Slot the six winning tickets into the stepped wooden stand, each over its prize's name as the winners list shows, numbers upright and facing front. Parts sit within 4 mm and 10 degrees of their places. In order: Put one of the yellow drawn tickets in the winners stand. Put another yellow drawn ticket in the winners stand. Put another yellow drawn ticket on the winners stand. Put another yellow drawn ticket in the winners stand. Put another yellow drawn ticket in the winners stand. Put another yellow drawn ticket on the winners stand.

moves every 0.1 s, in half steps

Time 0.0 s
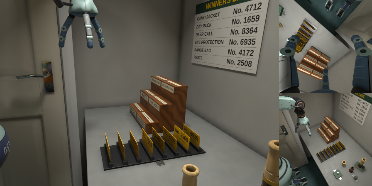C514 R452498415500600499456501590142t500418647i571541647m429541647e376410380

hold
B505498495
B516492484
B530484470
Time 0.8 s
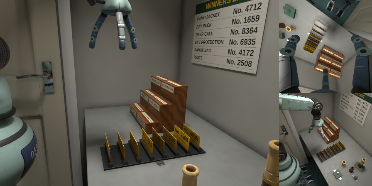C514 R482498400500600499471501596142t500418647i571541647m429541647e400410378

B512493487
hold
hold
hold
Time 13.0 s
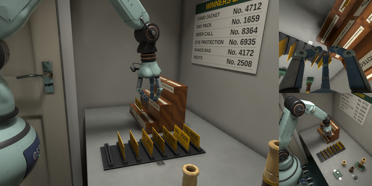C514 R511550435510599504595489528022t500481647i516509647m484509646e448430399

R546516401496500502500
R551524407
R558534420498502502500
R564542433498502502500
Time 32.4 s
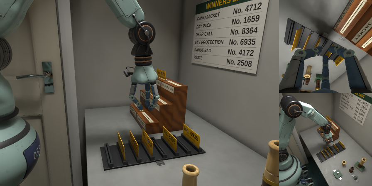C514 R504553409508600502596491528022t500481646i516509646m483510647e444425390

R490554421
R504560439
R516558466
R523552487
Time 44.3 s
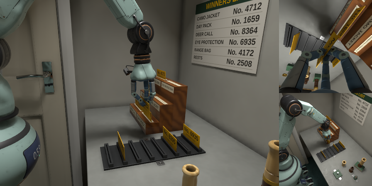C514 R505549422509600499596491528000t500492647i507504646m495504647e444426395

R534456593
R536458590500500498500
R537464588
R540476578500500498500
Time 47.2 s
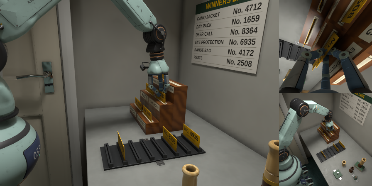C514 R523549450514599502595486528000t500492647i507505646m495504647e454439409

R502504500502500500500
R500502500
hold
hold
Rt500509495
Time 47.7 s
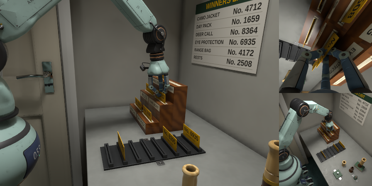C514 R523550450514599503595485528000t500492647i507505646m495504647e454439409

R500498500t500504497i495496496m506495495
R500494500t500496499i503501499m496501499
R500490500t500490500i509505500m490505500
R498480500t500490501i509505501m489505501
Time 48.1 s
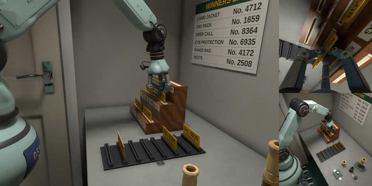C514 R523548450515599503595485528006t500488646i509506645m492506646e453438409

R498468498i508504501m491504501
R499448494t500497500m496502500
R502434484
R507438463498500502500
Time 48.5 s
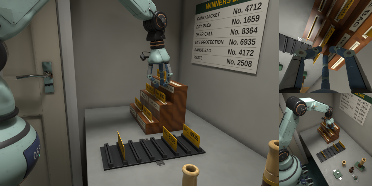C514 R523536447515599503595485528023t500481647i517510646m484509646e449434405

R515454440499500504500
R524476418500500504500
R530498401500500504500
R534516401499500504500
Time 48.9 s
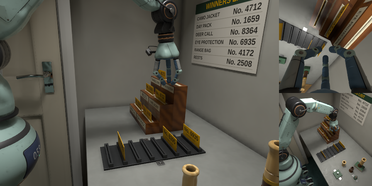C514 R528532428512599503595488528023t500481647i517510646m483510646e449431397

R539530406499500504500
R544552420
R548570432498500502500
R546582452499500504500
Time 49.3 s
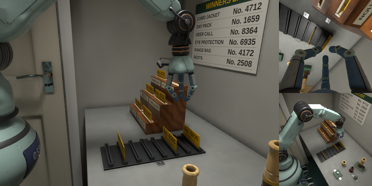C514 R538545412508600502596491528023t500481647i517510646m483510646e459437392

R543586470
R536582483
R531576488500502500500
R525568493
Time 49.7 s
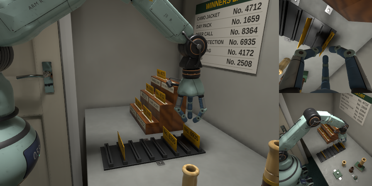C514 R546563408506600502596493528023t500481647i517510646m483510646e470450392

R520560498
R510546501
R502534502
R498528500
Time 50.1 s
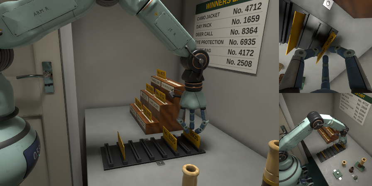C514 R548572408507600502596493528023t500481647i517510646m483510646e475458392

R498524498
R498514498
R500504500
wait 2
Rt500505500i496498500m504498500
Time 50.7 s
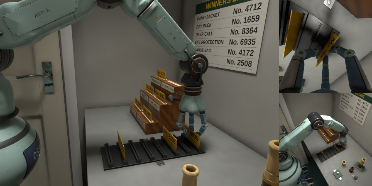C514 R548575408507600502596493528023t500481647i517510646m483510646e476459392

hold
Rt500505500i496498500m504498500
Rt500505500i496497500m504498500
Rt500505500i496497500m504498500
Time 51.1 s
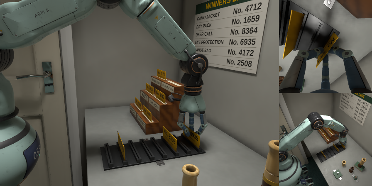C514 R548575408507600502596493528012t500487647i513508647m488507646e476459392

Rt500505500i496497500m504498500
Rt500505500i495498500m504497500
Rt500503500i495498500m504497500
Rt500499500i500500499m504497500
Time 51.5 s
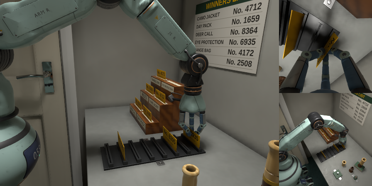C514 R548575408507600502596493528004t500491647i509506647m491506647e476459392

Rt500499499i501500499m505496499
Rt500505497i496497497m504497497
Rt500509496i491494495m507495494
R500498500t500512495i487492493m510494492
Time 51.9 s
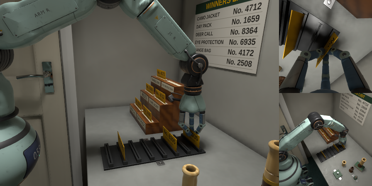C514 R548575408507600502596493528001t500491646i507505646m494504646e476459392

R500486500i489493494
R500468500
R498450500m509493494
R498438500
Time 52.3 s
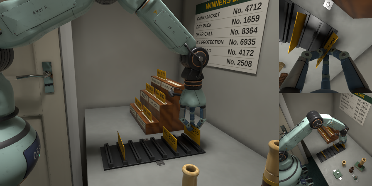C514 R548570408507600502596493528000t500492647i506505646m494505646e474456392

R500430502498500500500
R498426502
R498422502
R499422504500500498500
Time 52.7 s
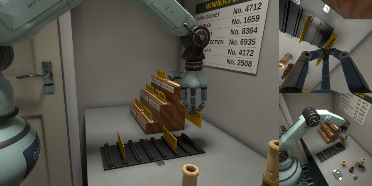C514 R547552408507600501596493528000t500492647i506505646m494505646e468448391

R499420506
R497416510498500498500
R498416516
R499418522
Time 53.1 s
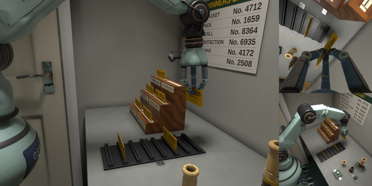C514 R547533410509600500596491528000t500492647i506505646m494505646e462440391

R498434531
R495452543498500500500
R490464564498498498500
R484468583
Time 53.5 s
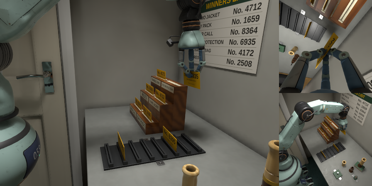C514 R546521420510600499595491528000t500492647i506505646m494505646e459438395

R478472596500500498500
R476476600
R474484598
R474496594500500500500
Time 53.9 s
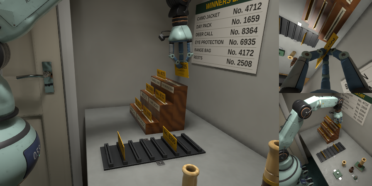C514 R540516441511599499595490528000t500492647i506505646m494505646e457440404

R477514575t499510495m509494495
R484530552500500500500
R494534529
R498530512
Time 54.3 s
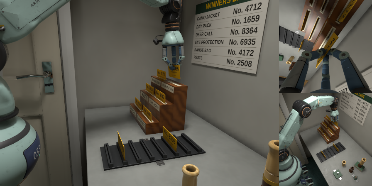C514 R537521454511599498595490528000t500492647i506505646m494505647e457443410

R498518502
hold
hold
hold
hold
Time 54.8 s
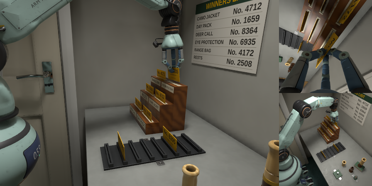C514 R536523454511599499595490528000t500492647i506505646m494505647e457443410

R502502498
R502506498500500502500
R502510498
R502510500498500502500
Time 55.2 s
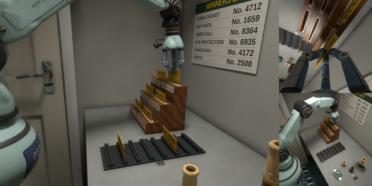C514 R537525454510599499596491528000t500492647i506505646m494505647e458444410

R502510500
R500510500t499510495i490493494
R500510502t499510495
R499506504t499510495
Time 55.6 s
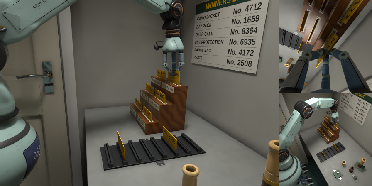C514 R537527454509600498596492528000t500492647i506505646m494505647e459445411

R499506504502500500500t499510495
R500508502504500498500t499510495
R502510498503500496500t499510495
R501510496505500495500t499510495
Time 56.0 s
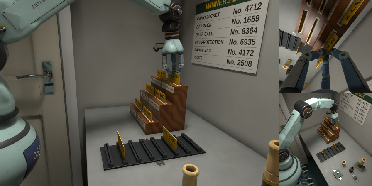C514 R537529454511599500595489528000t500492647i506505646m494505647e458445411

R501510496505500495500t500509495m510493493
R502508498505500495500
R502508498
R500508498502500500500
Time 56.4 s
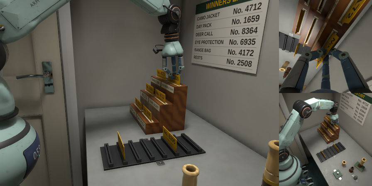C514 R537530454514599504595486528000t500492647i506505646m494505646e458443409

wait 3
Rt500507496i492494495m508494494
R502498500t500500498i499498498m501498497
R500496500t500492500i508503500m493503500
R500492500t500490500i511505501m490505501
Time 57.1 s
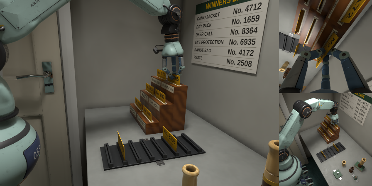C514 R537530454514599504595486528003t500489646i507505645m492505645e458443409

R498482500t500490500
R496468500t500495500
R492452499m498501500
R483438496
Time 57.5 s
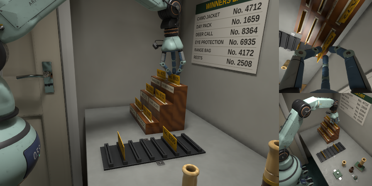C514 R536523454514599504595486528022t500481646i516510647m484510647e456440408

R462440489
R439446483
R421456478
R414464474
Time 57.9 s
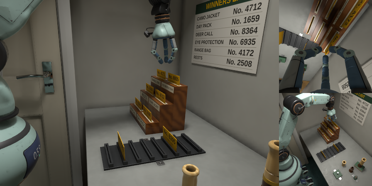C514 R524512450514599504595485528023t500481646i517510647m484510647e444429402

R421472478
R433478482
R454484488
R468488490
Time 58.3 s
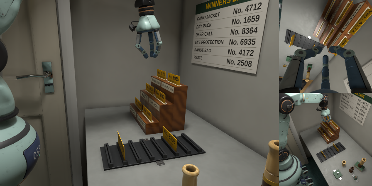C514 R509506446514599504595485528023t500481646i517510647m484510647e432420396

R485496496
hold
hold
R500500500
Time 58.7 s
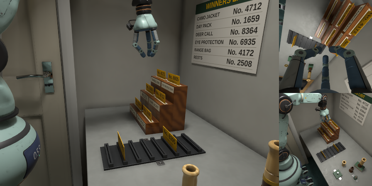C514 R508506445514599504595486528023t500481646i517510647m484510647e431420395

hold
hold
hold
hold
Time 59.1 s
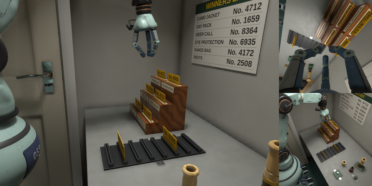C514 R507506445514599504595486528023t500481646i517510647m484510647e431419395

hold
hold
hold
hold
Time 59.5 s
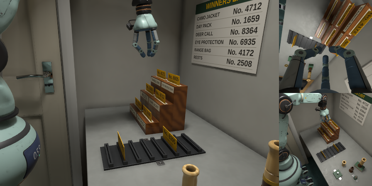C514 R507506445514599504595486528023t500481646i517510647m484510647e431419395

done
